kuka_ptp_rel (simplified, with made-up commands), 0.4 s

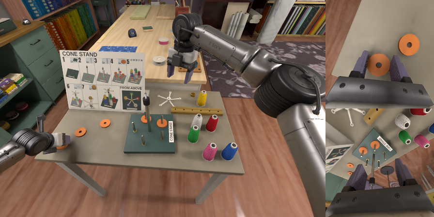R joints 103 28 -91 54 -76 102 -99, 663 -252 279, -8 12 -99, -81 -59 0, 66. L joints 86 39 -108 73 74 -42 35, 711 293 29, 52 -8 -85, -16 -99 0, 50. Torso joints 577. Base. Head -20 47. Camera 235 -27 606, 64 -23 -73, -34 -94 0

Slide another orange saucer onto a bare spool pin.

R: PTP_REL {A1 0.27, A2 -0.11, A3 0.04, A4 -0.25, A5 0.07, A6 0.32, A7 -0.08}
L: PTP_REL {A1 4.83, A2 -1.77, A3 -1.74, A4 10.07, A5 -5.58, A6 -5.34, A7 13.21}
L: GRIP(45.0)
SET_torso({t1 -3.3})
